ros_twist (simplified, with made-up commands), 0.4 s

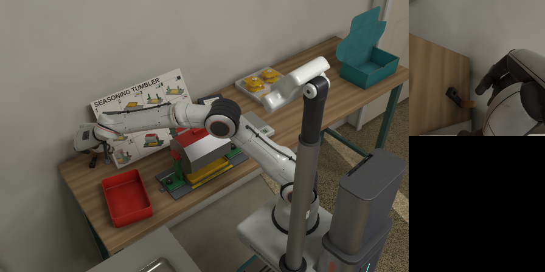R 770 394 114, 36 -38 -85, 72 70 -2, 48, tips 21 18 177, 21 114 178, 9 62 106, -14 57 94, -30 56 84. Base. Camera -465 788 1218, 60 -46 -66, -65 -76 -7

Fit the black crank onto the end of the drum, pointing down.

twist: {linear: {x: 0.064, y: 0.043, z: -0.046}, angular: {x: -0.07, y: -0.08, z: 0.19}}
gripper: {position: 0.048}
thumb: {thumb_x: 0.000, thumb_y: 0.000, thumb_z: 0.000}
index: {index_x: 0.000, index_y: 0.000, index_z: 0.000}
middle: {middle_x: 0.000, middle_y: 0.000, middle_z: 0.000}
ring: {ring_x: 0.000, ring_y: 0.000, ring_z: 0.000}
little: {little_x: 0.000, little_y: 0.000, little_z: 0.000}
cmd_vel: {linear: {x: 0.000, y: 0.000}, angular: {z: 0.000}}
